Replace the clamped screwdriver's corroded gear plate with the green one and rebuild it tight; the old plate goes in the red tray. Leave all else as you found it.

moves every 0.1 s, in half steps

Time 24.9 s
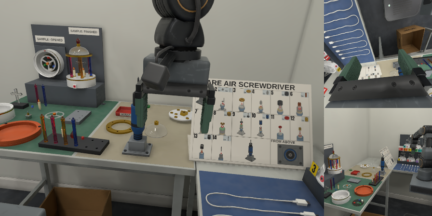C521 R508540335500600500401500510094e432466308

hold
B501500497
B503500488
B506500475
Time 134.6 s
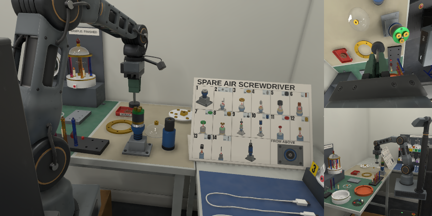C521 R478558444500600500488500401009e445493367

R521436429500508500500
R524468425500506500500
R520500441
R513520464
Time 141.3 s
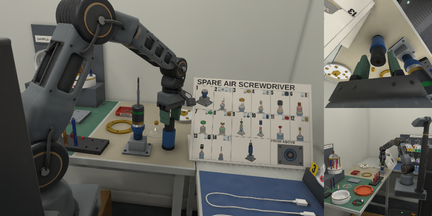C521 R511584435500600500432500426046e461500376

hold
hold
hold
hold
hold
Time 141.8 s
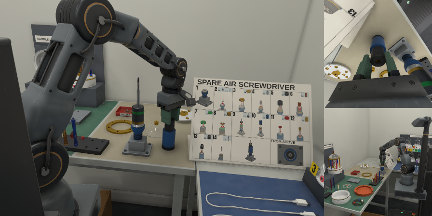C521 R511584435500600500432500426036e461500376

R500484500
R498462500500498500500
R496428499500488500500
R492402498500476500500
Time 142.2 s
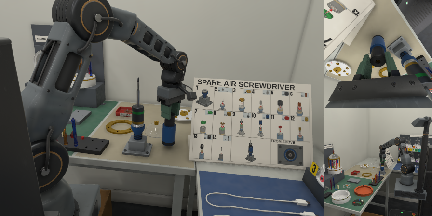C521 R511576435500600500435500424036e459498374

R486382497500456500500
R479374495500436500500
R471370493500420500500
R467374490500414500500
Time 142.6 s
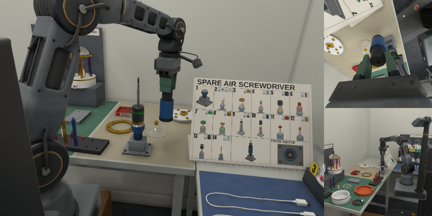C521 R507551434500600500472500404036e454495368

R463374491500412500500
R457376490500414500500
R451380489500414500500
R447384488500416500500
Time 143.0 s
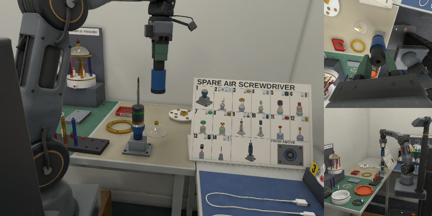C521 R498524431500600500534500406036e449493364

R442394486500426502500
R440410486500442502500
R445450487500464500500
R459498490500482500500
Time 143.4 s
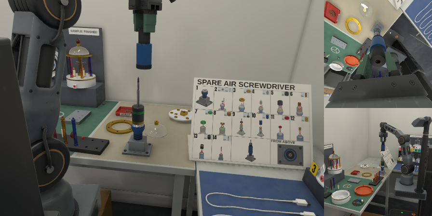C521 R486506429500600500570500429036e446492363

R477548495500492500500
R490584498500496502500
R498604500
R500606500500500500500
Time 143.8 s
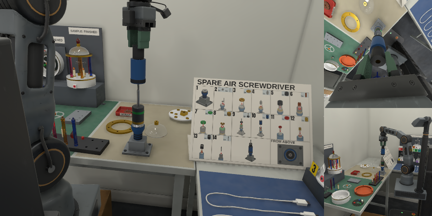C521 R483522428500600500573500432036e442491356

R500590500
R500568500
R500544500
R500526500
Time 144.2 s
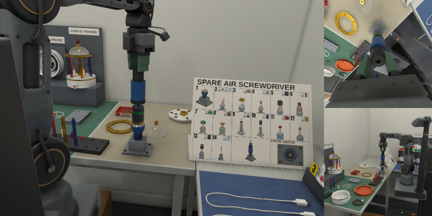C521 R483537428500600500573500432036e441491354

R500512500
hold
hold
hold
hold
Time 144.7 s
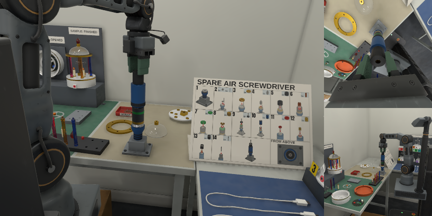C521 R483539428500600500573500432036e441491354

R497500497
R493500494
R499500498
R505498505
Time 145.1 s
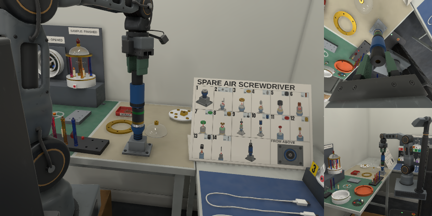C521 R482539427500600500573500432036e440491353

R508500510
R508500508
R507498497
R503498488
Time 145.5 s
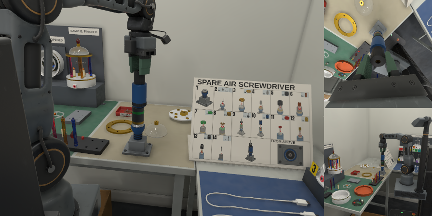C521 R484539428500600500573500432036e441491355

R496498493
R493498503
R492500508
R492500508
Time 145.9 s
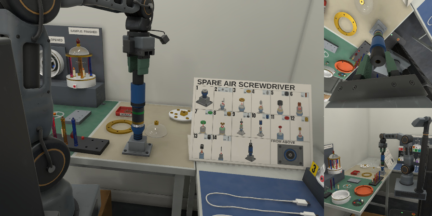C521 R482539428500600500573500432036e441491354

R495500503
R503500497500502500500
R505502495500518500500
R503504497500538500500
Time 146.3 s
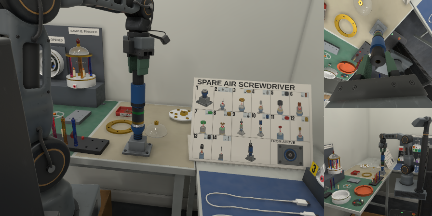C521 R483539428500600500567500426036e441491354

R500508500500548500500
R500508500500548500500
R500508500500548500500
R500506500500546500500
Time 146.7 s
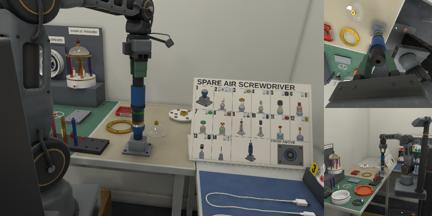C521 R483541428500600500537500407036e441491354

R500506500500546500500
R500506500500548500500
R500508500500548500500
R500508500500548500500
